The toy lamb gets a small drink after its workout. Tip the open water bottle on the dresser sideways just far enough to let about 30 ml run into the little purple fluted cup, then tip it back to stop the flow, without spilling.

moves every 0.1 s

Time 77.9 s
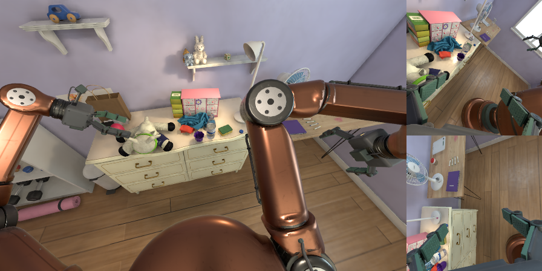C551 R630618322516587546547534419138e536556316 L422604344572566523552472419138e355608257

hold
R500500501
R497500508501497499500
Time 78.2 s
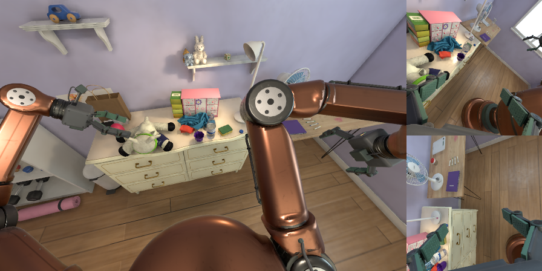C551 R630618322516587546547534419138e536556316 L422604344572566523552472419138e355608257

R493500520503493497500e492508504
R486501537505487495500e486515507
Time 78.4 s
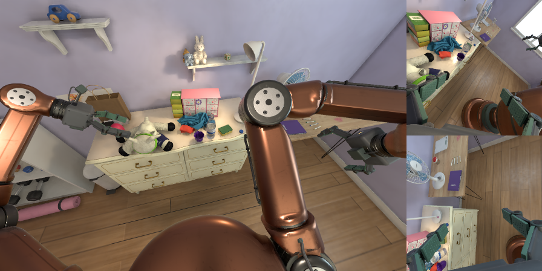C551 R629618324516587547549534420138e535557316 L422605344572566523552472419138e355608257

R478503553508481493500e480523511
R468506569510475491500e475531513
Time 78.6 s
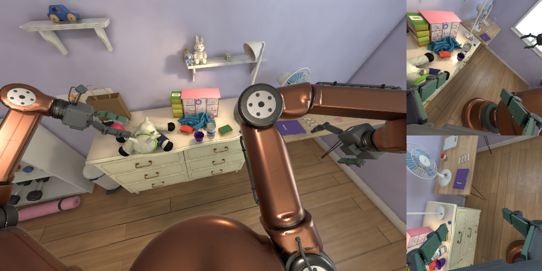C551 R626618334514584552559535428138e533560318 L422605344572566523552472419138e355608257

R456509582512469489500e470539514
R444514591514463487500e464547514 L500499499
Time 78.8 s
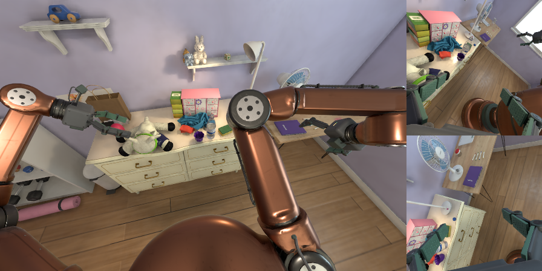C551 R619620346510580559572535440138e528565320 L422605344572566523552472419138e355608257

R431520596516458486500e464553513
R418527596518454486500e460558510
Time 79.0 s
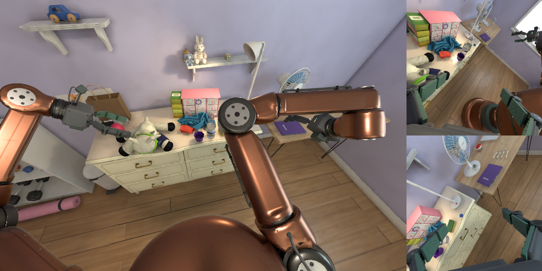C551 R612622357505576565582534454138e522573322 L422605344572566523552472419138e355608257

R406533591519452487500e461562507 Le500501500
R397539582521451488500e462567504
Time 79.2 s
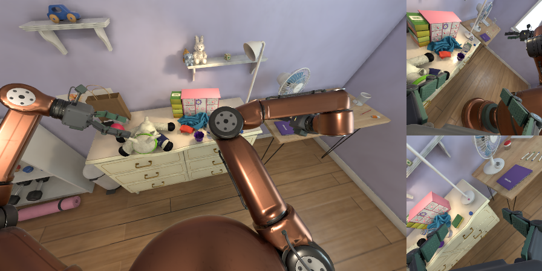C551 R599626372493570571593530479138e516582323 L422605344572566523552472419138e355608257

R391545570522451489500e462567499
R389549556523452491500e467567496
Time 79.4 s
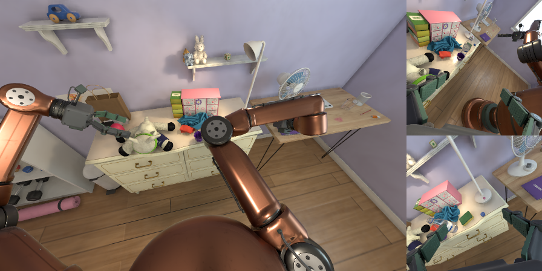C551 R578634386475562574596523513138e511592323 L422604343572566523552472419138e355608257

R391550542523455493500e470564492
R398550526522459495500e473560489
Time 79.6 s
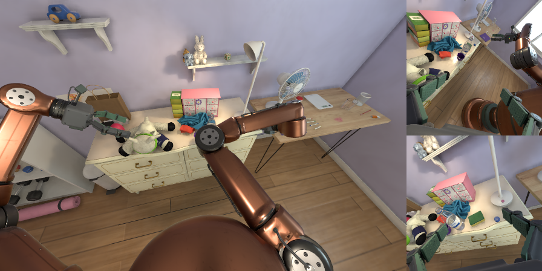C551 R562642393459555573591516538138e505602322 L422604343572566523552472419138e355608257

R407547514521464497500e476555487
R419542506519469499500e479548486
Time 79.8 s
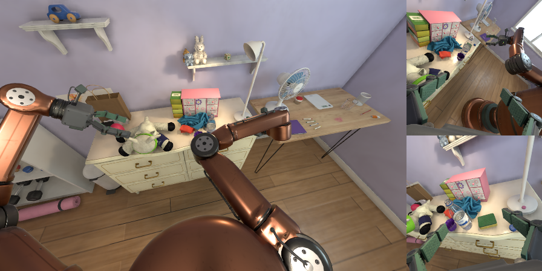C551 R548649395447548570582510556138e501611320 L422604343572566523552472419138e355608257

R432535499516475500500e485540487
R447526496513480501500e488531489
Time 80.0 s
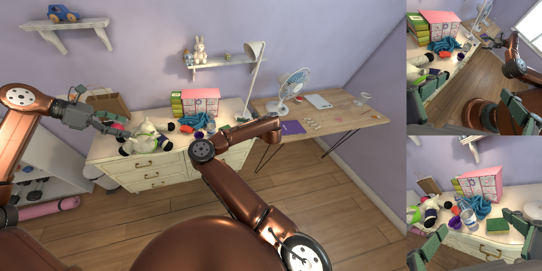C551 R537655395438543566574504567138e498618318 L422604343572566523552472419138e355608257

R463519495510486501500
R479511496
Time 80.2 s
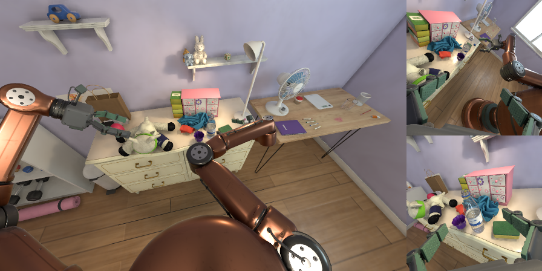C551 R531658394433539563569501572138e497622317 L422604343572566523552472419138e355608257

R490505498
hold
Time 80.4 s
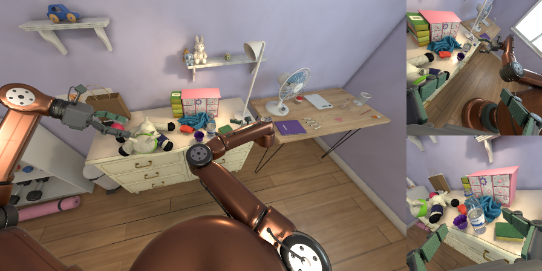C551 R530658394432538563568500574138e496623316 L422604343572566523552472419138e355608257

hold
hold
R499502501500499500460
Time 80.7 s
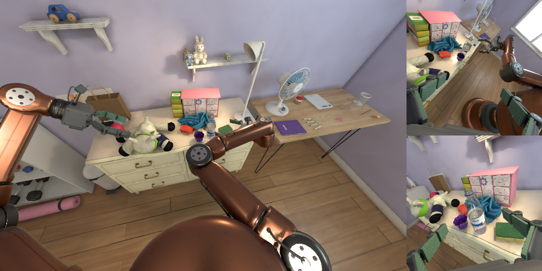C551 R530659394432538562567500574138e496623316 L422604343572566523552472419138e355608257

R493508507500497500460e503494503
R486516515500494500460e507487507
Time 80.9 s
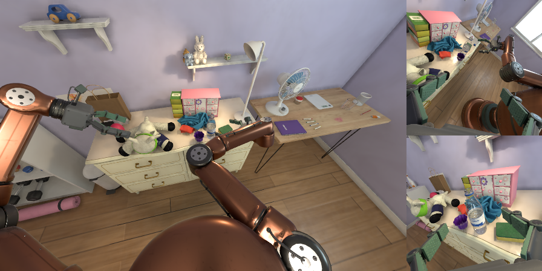C551 R530659394431538562567500574136e496623316 L422604343572566523552472419138e355608257

R476523523500492500460e510482509
R469527528500491500466e511483510
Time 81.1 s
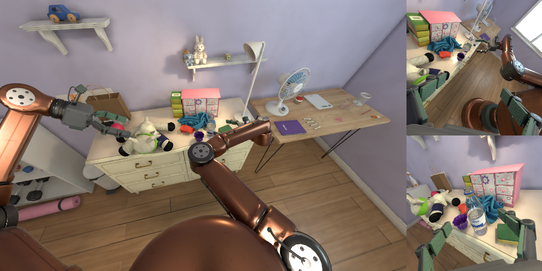C551 R527663397429537559564500577118e498621318 L422604344572566523552472419138e355608257

R464526529500492500500e508490507
R464523528
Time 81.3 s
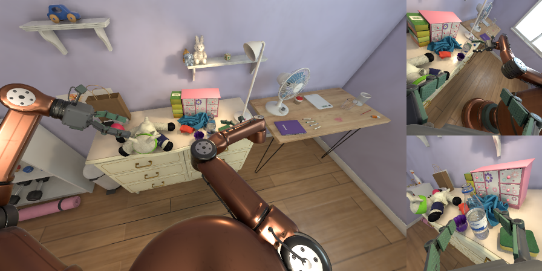C551 R521667402426537556560500580099e500619319 L422605344572566523552472419138e355608257

R468519524500497500500
R475514519
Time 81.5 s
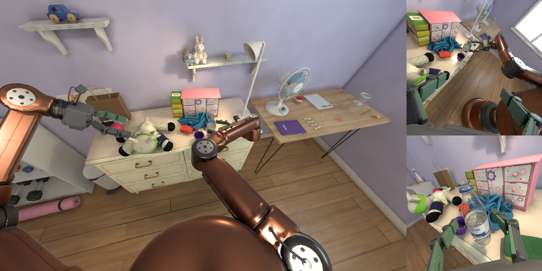C551 R516670406424537554558500582092e500619319 L422604343572566523552472419138e355608257

R484509511
hold
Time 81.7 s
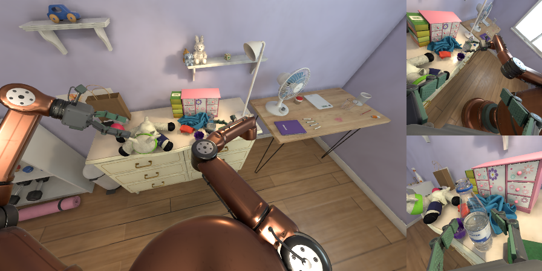C551 R513672408424537553557500582092e500620319 L422604343572566523552472419138e355608257

R497501502
hold
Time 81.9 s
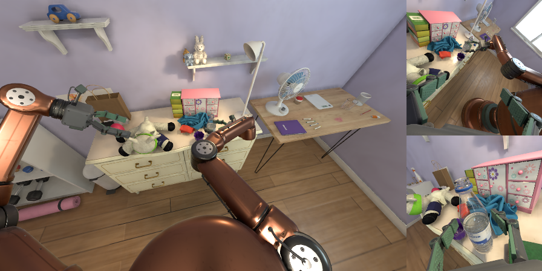C551 R512672409424537553558500582092e499620319 L422604343572566523552472419138e355608257

hold
hold
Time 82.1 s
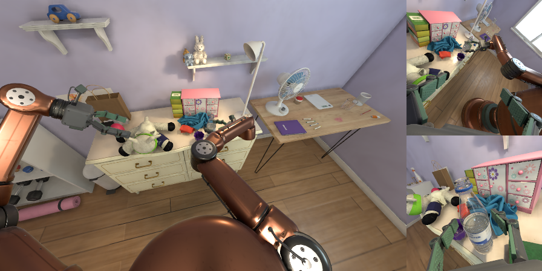C551 R512672409424537553558500582092e499620319 L422604343572566523552472419138e355608257

Re498508498
Re495523494
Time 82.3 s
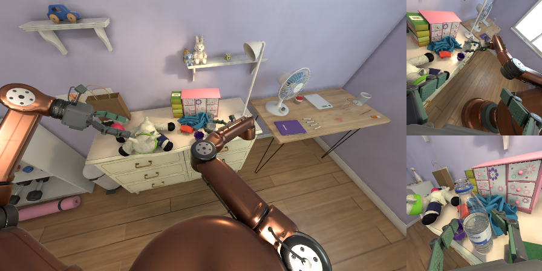C551 R512672409424537554558500582092e499620319 L422604343572566523552472419138e355608257

Re494538490
Re495548488
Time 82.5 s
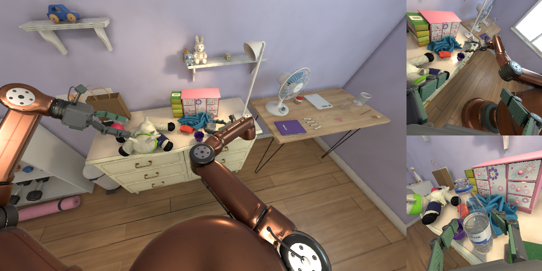C551 R512672409424538553558500582092e498625317 L422604343572566523552472419138e355608257

Re498552487
Re501553486
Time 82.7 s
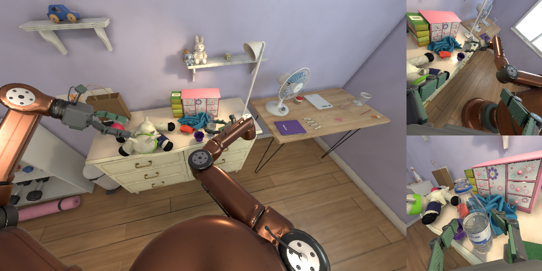C551 R512672409424538553558500582092e498633316 L422604343572566523552472419138e355608257

Re504553486
Re508552486
